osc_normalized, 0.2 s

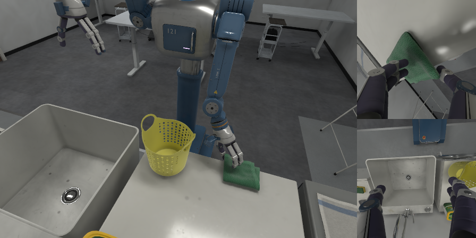R 547 -225 392, 0 0 -100, 0 100 0, 126, tips 0 -75 146, 12 74 147, -12 74 147. L 558 349 41, 24 48 -84, -65 -56 -51, 59, tips 0 51 146, 12 -24 147, -12 -25 147. Camera 1067 277 650, -72 -21 -66, -31 95 4

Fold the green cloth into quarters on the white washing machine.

[0.000, 0.000, 0.000, 0.000, 0.000, 0.000, -1.00, 0.000, 0.000, 0.000, 0.000, 0.000, 0.000, 0.000, 0.000, 0.000, -0.011, -0.009, -0.010, 0.000, 0.008, 0.015, 0.15, 0.000, 0.000, 0.000, 0.000, 0.018, 0.000, 0.000, 0.022, 0.000]
